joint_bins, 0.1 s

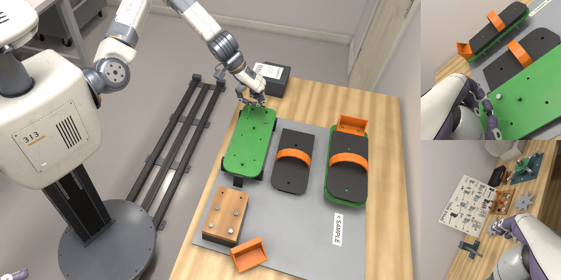R joints 25 69 7 142 -122 72 -43, 484 -255 328, 64 74 -20, 69 -67 -29, 96, tips 15 -12 123, 21 106 124, 4 106 125, -13 107 122, -28 104 102. L joints 37 127 -53 124 -98 36 -135, 364 537 135, 0 0 -100, -92 -40 0, 2, tips 18 -34 106, 18 -57 108, 7 -45 64, -10 -42 58, -22 -41 53. Torso joints 643. Base. Camera 788 -139 880, -43 48 -76, 75 66 -1

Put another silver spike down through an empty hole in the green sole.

128 128 129 128 128 128 128 255 128 128 128 128 128 128 128 128 128 128 128 128 128 128 128 128 128 127 128 127 127 128 0 128 128 128 128 128 128 128 128 128 128 128 128 128 128 128 128 128 128 128
